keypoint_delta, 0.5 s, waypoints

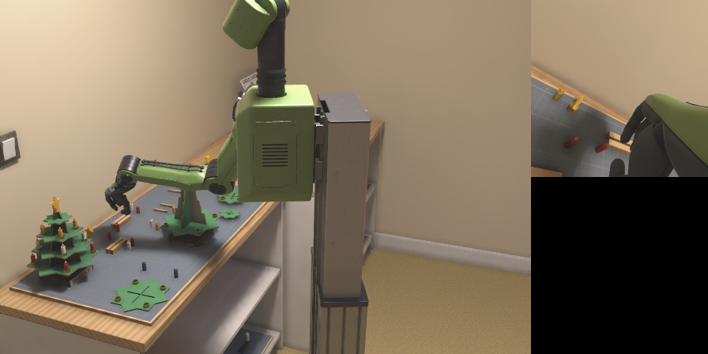R -491 849 1761, 10 98 16, -75 -3 66, 13, tips 17 27 106, 17 66 108, 6 43 74, -10 40 66. Base. Camera 949, 0 38 92, 100 1 0

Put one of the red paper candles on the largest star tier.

R498500499504501497497500503t500500500i500500500m500500499r500500500 B500500476
